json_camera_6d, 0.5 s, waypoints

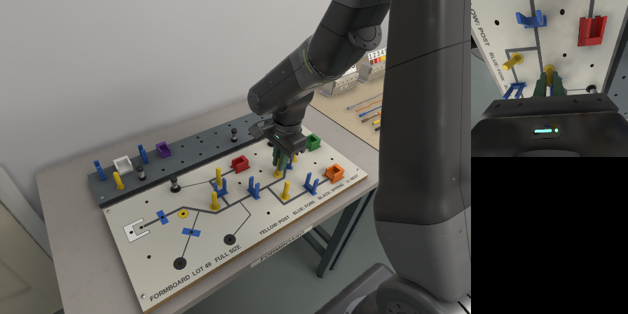R 119 18 777, -2 72 69, -55 -58 60, 12. Base. Camera 591, 2 -72 -69
{"arm": {"position": [0.119, 0.018, 0.777], "rotation": [-0.834, 0.372, -0.408, -0.552, -0.582, 0.597], "gripper": 0.012}, "base": [0.000, 0.000, 0.000]}

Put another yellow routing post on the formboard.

{"arm": {"position": [0.119, 0.025, 0.784], "rotation": [-0.834, 0.373, -0.407, -0.552, -0.581, 0.598], "gripper": 0.030}, "base": [0.000, 0.000, 0.000]}
